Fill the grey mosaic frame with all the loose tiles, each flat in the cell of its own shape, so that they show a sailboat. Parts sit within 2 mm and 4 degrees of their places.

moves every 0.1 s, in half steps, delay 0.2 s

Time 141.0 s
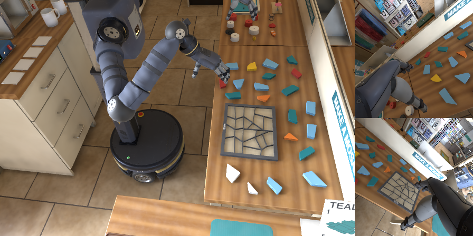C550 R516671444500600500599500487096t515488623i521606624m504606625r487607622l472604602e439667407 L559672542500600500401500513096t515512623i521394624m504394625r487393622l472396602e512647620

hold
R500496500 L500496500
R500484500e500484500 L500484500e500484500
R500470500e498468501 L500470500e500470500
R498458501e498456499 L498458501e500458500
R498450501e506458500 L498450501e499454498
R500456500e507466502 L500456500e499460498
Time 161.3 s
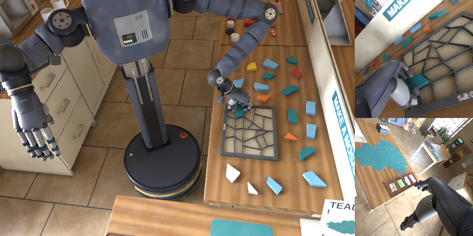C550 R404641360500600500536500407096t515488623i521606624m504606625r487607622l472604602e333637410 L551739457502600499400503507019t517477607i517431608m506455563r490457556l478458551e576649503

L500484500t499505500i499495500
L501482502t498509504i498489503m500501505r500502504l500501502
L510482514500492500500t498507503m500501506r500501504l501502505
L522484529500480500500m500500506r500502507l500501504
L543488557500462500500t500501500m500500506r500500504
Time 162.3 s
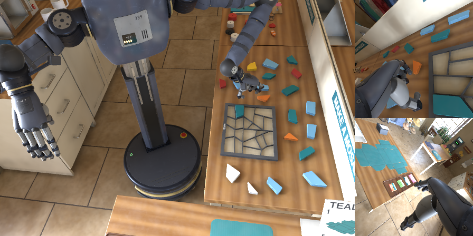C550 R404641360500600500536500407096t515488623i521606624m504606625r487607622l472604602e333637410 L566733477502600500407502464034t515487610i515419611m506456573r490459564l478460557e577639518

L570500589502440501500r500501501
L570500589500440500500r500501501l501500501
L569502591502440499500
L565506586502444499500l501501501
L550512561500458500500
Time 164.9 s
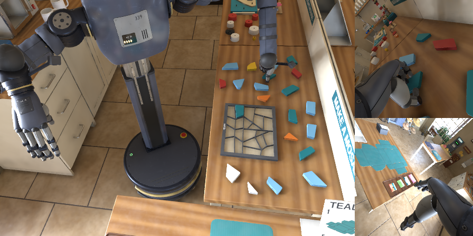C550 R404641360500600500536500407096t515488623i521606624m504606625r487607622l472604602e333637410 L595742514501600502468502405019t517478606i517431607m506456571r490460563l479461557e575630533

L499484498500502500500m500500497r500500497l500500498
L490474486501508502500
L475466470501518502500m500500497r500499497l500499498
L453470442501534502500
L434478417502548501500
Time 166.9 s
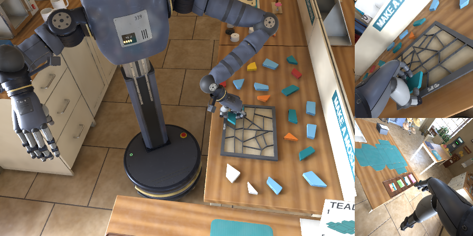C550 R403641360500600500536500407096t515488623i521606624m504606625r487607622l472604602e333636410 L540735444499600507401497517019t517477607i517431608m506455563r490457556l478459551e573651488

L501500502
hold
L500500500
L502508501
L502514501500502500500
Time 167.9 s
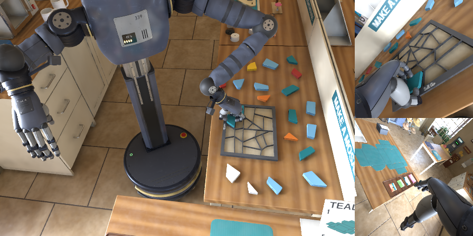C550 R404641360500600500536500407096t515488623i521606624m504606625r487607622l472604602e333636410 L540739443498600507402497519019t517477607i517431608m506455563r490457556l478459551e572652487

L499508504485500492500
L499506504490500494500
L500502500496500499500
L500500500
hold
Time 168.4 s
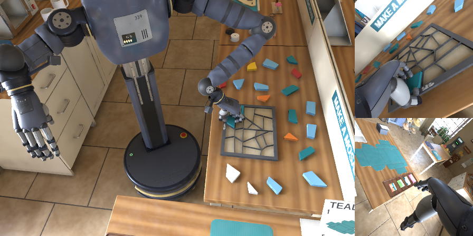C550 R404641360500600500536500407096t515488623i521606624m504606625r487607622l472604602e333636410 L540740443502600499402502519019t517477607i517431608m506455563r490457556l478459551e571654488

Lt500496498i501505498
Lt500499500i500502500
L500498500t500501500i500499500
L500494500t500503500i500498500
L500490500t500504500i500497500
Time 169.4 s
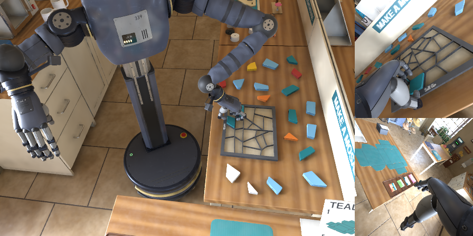C550 R404641360500600500536500407096t515488623i521606624m504606625r487607622l472604602e333637410 L540736443502600499402502519029t516484607i517424607m506456565r490458558l478459553e572652488

L583490567500484500500m500500505r500500503l500500503
L593494576500482500500r500500502l500500502e518450597
L593498576500482500500m500500502r500500502l500500502e511450592
L591500575500482500500e503452588
L591498575500482500500r500500501
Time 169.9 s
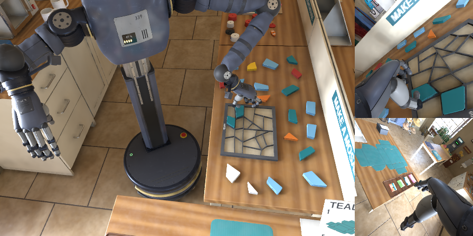C550 R404641360500600500536500407096t515488623i521606624m504606625r487607622l472604602e333637410 L560733459502600500400502505031t516485607i516422608m506456573r490459564l478460558e578642507

L593498574500482500500r500500501
L593500576500482500500
L593500576500480500500
L593500576499480498500
L593498574501482498500
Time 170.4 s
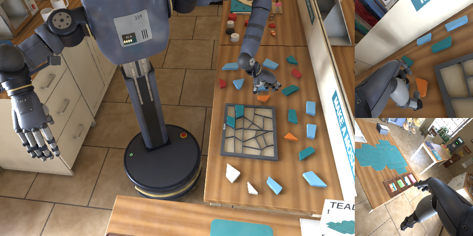C550 R404641360500600500536500407096t515488623i521606624m504606625r487607622l472604602e333637410 L586733480501600500401501488031t516485607i516422608m506456574r490460566l479461559e576630530

L593498574502482499500
L593500574500482500500
L593500574500482500500
L593502576500482500500
L588508571499482498500
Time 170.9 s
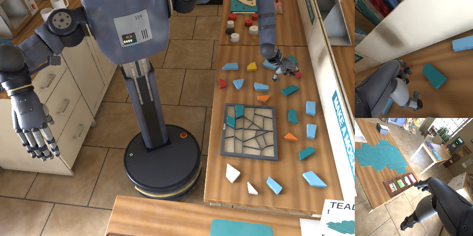C550 R404641360500600500536500407096t515488623i521606624m504606625r487607622l472604602e333637410 L612733501501600501405502470031t516485607i516422608m506456574r490459566l479461559e573623541

L564512553501486498500
L538514531502492499500
L516508514
L505502503
hold
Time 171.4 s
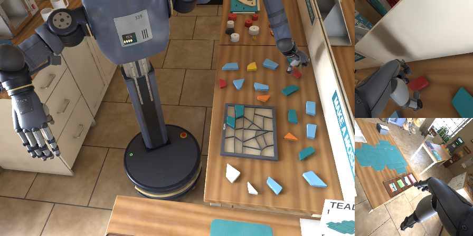C550 R404641360500600500536500407096t515488623i521606624m504606625r487607622l472604602e333636410 L630736516501600501409502459031t516485607i516422608m506456574r490459566l479461559e573624540

hold
L498512501499498498500t500497500i500504500
L498526499499496498500t500495499i500505500
L499526498i500505500
L501520502t501495500i501505500
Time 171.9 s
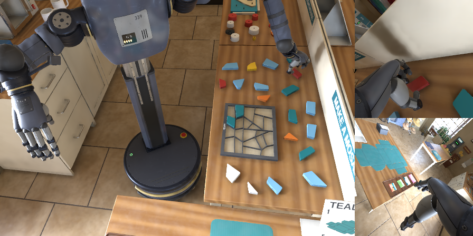C550 R404641360500600500536500407096t515488623i521606624m504606625r487607622l472604602e333636410 L630737516502600501409502458030t516484607i516422608m506456574r490459566l479461559e573625539

L500512500t501497500i501505500
L500502500i501505500
Lt500498500i500505500
Li500505500
Lt500497500i500505500
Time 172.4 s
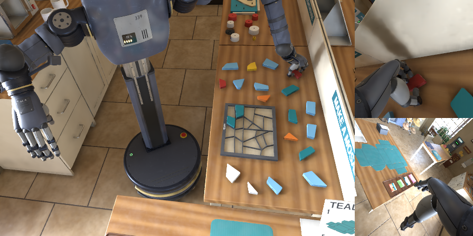C550 R404641360500600500536500407096t515488623i521606624m504606625r487607622l472604602e333637410 L630742516502600501410503457019t517478606i517431608m506456574r490459566l479461559e575627535

Lt500500499i500501499
Lt500498499i500503498m500500499r500500499l500500499
Lt501495498i501505497m500500497r500500497l500500497
Ll501500497
Lt500494498i501507498m500500497r500500497
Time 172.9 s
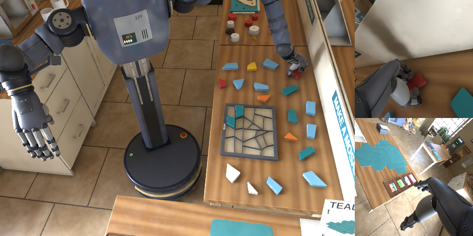C550 R404641360500600500536500407096t515488623i521606624m504606625r487607622l472604602e333637410 L630742516502600501410503457016t517476606i517434608m506456573r490459565l478461559e575627535

Lm500500497r500500497l501499498
L500492500m500500497l500500498
L498484499m500500497r500500497l500500498
L487474489500502500500m500500497r500500497l500500498
L470466473501508502500
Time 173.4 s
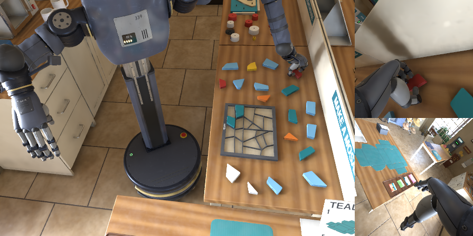C550 R404641360500600500536500407096t515488623i521606624m504606625r487607622l472604602e333637410 L630741515503600501410503457015t517475607i517434608m506456568r490460561l479460555e574627536

L442468446501514504500m500500497r500499497l500499498e492486523
L417478423504518505500e497496511
L407488411504520505500e502506493
L405496410504522505500m500499498r499499499l500499499
L405502412504522505500
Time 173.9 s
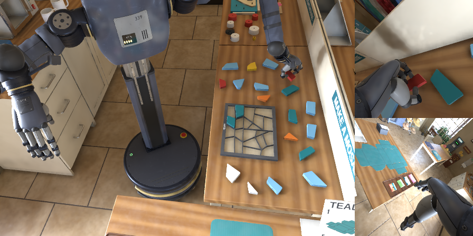C550 R404641360500600500536500407096t515488623i521606624m504606625r487607622l472604602e333637410 L615733502500600503405501468015t517475607i517433608m506456564r490459557l478459552e573623541

L406502414502522506500
L405500412502522506500r500499499
L405502412502522508500e517528441
L405502412502522508500e516526429
L407498411502520506500e512530424
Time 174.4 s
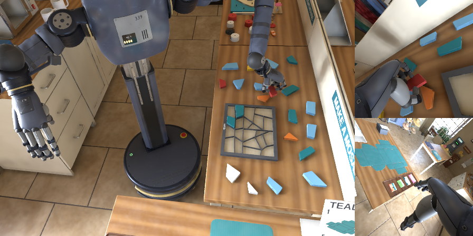C550 R404641360500600500536500407096t515488623i521606624m504606625r487607622l472604602e333637410 L588733477496600506401497488015t517475607i517433608m506455563r490458556l478458551e576629532

L406500414502520506500
L406502414502522506500
L408504413502522506500
L411504417502520508500
L433506437500514506500e489522428
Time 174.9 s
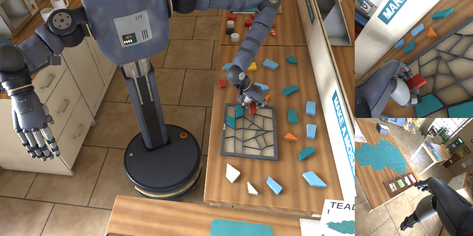C550 R404641360500600500536500407096t515488623i521606624m504606625r487607622l472604602e333637410 L562733453492599509401491509015t517475607i517433608m506455563r490457556l478458551e578639510

L459510464499510504500
L481506484
L495502497
hold
hold
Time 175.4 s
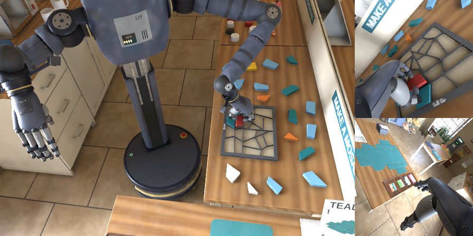C550 R404641360500600500536500407096t515488623i521606624m504606625r487607622l472604602e333637410 L548735441489599510403488519015t517475607i517433608m506455563r490457556l478458551e576645493

L500508500
L500516500499500498500
L501516502
L501512502
L500506500
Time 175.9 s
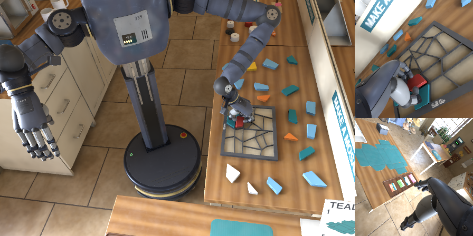C550 R404641360500600500536500407096t515488623i521606624m504606625r487607622l472604602e333637410 L549738441490599510403488519015t517475607i517433608m506455563r490457556l478458551e575646493

L501502498
L501500498502500499500
hold
hold
L500500500
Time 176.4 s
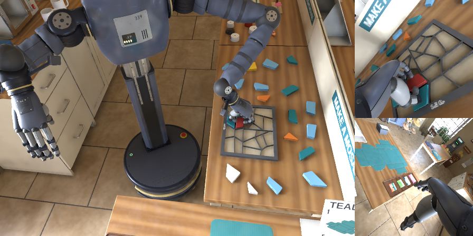C550 R404641360500600500536500407096t515488623i521606624m504606625r487607622l472604602e333637410 L549739441490599510403488519015t517475607i517433608m506455563r490457556l478458551e575647492

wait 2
Lt500498499i501504498
L500496500t499500500i500501500
L500488500t500502500i500499500
L500480500t500503500i500497500
L501478502t500504500i500496500
L499480504499502498500t499507500i499491499m500501503r500501502l500501501
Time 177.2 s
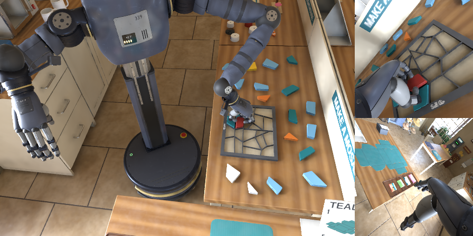C550 R404641360500600500536500407096t515488623i521606624m504606625r487607622l472604602e333637410 L549738441490599510402488519017t517475607i517433609m506455563r490457556l478458551e575646492

L501482518499508498500t498512507i498488506m500501507r500503503l500500503
L501486541498518501500m500501508r500502506l501502505
L504490582494534502500i499493506m500501507r500501504l500501503
L503492617490548503500t499503502m500500505r500500503l501502504
L502494634490556503500r500500502
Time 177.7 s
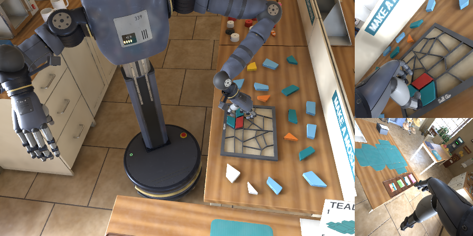C550 R404641360500600500536500407096t515488623i521606624m504606625r487607622l472604602e333637410 L549733444491599510403489523032t516486611i516421612m506456567r490460558l478459553e577643499

L502498634490556501500t500500501r500500502l501501503
L501500632490556501500m500500501r500500502
L502500628492556500500r500500502
L503500615494550500500r500500502l500500501
L502500605494544500500
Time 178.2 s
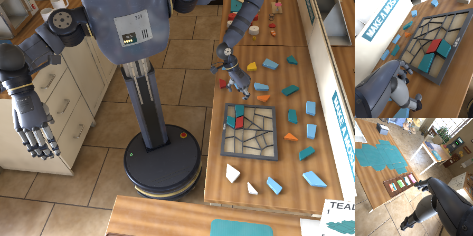C550 R404640361500600500536500407096t515488623i521606624m504606625r487607622l472604602e333637410 L550731476495600506425492566039t515490615i515416616m506456574r490460563l479461558e574626538

L502500597494542500500
L503502586496538499500
L503502580498534499500e473472530
L503502580498534499500e496476499
L504504598497544497500e524488460
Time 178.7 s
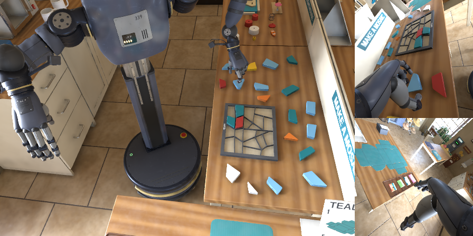C550 R404641360500600500536500407096t515488623i521606624m504606625r487607622l472604602e333637410 L551731506497600501461498592038t515490615i515416616m506457574r490460566l479461560e562610556

L502508613495552497500e545508436
L498512592496542501500e542528443
L497516557496526501500e528536465
L499512527498514499500e514526482
hold
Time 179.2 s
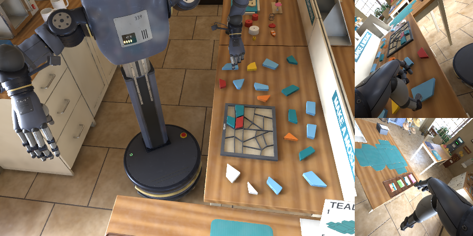C550 R404641360500600500536500407096t515488623i521606624m504606625r487607622l472604602e333636410 L551733534500600499503501600038t515490615i515416616m506457574r490460566l479461560e568609547

hold
hold
hold
hold
L500518500t501495493i501505493
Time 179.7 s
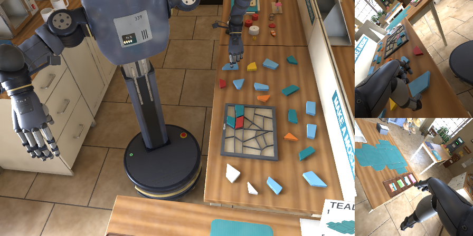C550 R403641360500600500536500407096t515488623i521606624m504606625r487607622l472604602e333637410 L551734538500600498509502600038t515490615i515416616m506457574r490460566l479461560e570612545

L498534501501498502500
L500536500t501496493i501504493e514544482
L501530498t500497497i500504498e510538483
L500516500t500495498i500504499e505520488
L498504501i500505500
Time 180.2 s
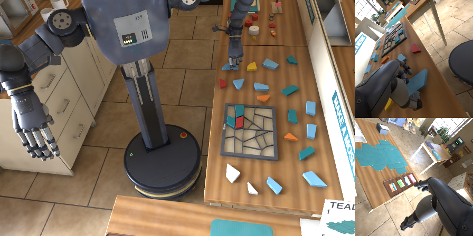C550 R404641360500600500536500407096t515488623i521606624m504606625r487607622l472604602e333636410 L551740538499600498508502600031t516485608i516422608m506457574r490460566l479461560e572619542

Lt501495500i501505500
Lt501499500i501505500
Li500501499
Lt500497499i500503498m500500497r500499498l500499498
Lt500494499i501505498r500500497l501500497
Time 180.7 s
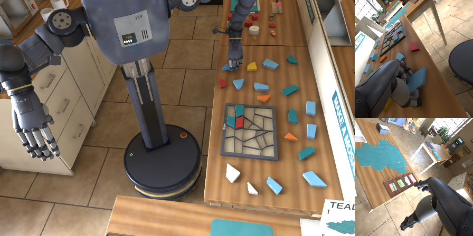C550 R404641360500600500536500407096t515488623i521606624m504606625r487607622l472604602e333637410 L551742538499600498508502600024t516481607i517427608m506457574r490460566l479461560e573621541

Lm500500497r500500497l501499497
Lt500493498i501507498m500500497r500500497l501499497
Lm500500497r500500497
Lm500500497r500500497l500500498
L500492500m500500497r500500497l500500498
